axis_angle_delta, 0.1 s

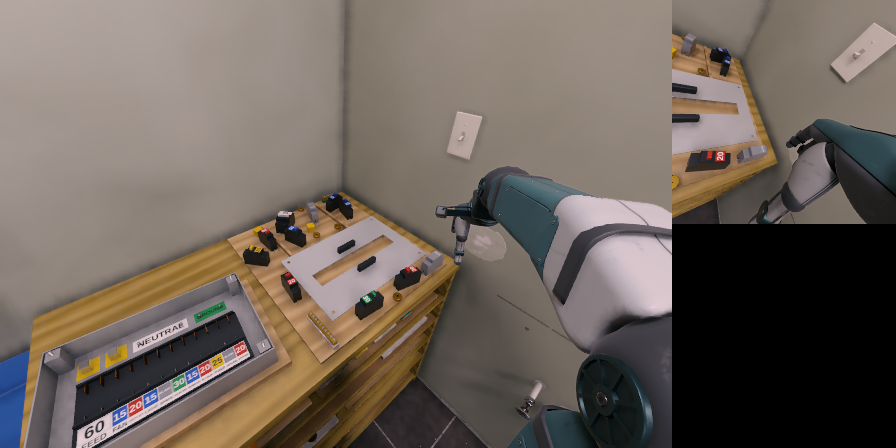R 516 -118 201, 0 0 -100, 96 -28 0, 71, tips 15 -12 123, 16 105 124, 6 43 74. Base. Head 0 36. Camera 28 172 620, 80 -1 -59, -1 -100 0

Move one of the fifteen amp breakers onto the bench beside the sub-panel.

position: -0.1 0.0 0.1; rotation: -0.78 -0.32 -0.54 0.1; gripper: 7.2; thumb: 0.0 0.0 0.0; index: 0.0 0.0 0.0; middle: 0.0 0.0 0.0
base: 4.1 0.0 -1.2
